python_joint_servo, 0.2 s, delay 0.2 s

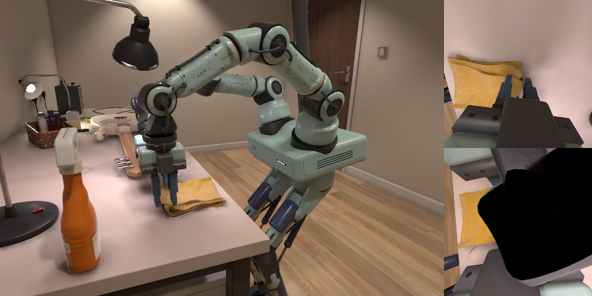R joints -19 72 29 42 -24 58 -57, 466 221 38, -2 53 -85, 100 1 -2, 20. L joints 4 41 -10 66 -12 61 82, 468 316 32, -2 0 -100, 100 0 -2, 26. Torso joints 260. Camera 559 919 320, -34 -90 -27, -93 36 0
right.servo_j([-0.336, 1.265, 0.511, 0.738, -0.414, 1.005, -1.000])
right.gripper.move(0.020)
left.servo_j([0.075, 0.718, -0.179, 1.158, -0.216, 1.064, 1.436])
left.gripper.move(0.026)
torso.move(0.260)

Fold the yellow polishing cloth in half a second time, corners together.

right.servo_j([-0.213, 0.941, 0.493, 1.318, -0.416, 0.781, -0.880])
left.servo_j([0.096, 0.631, -0.145, 1.193, -0.252, 1.111, 1.226])
left.gripper.move(0.032)
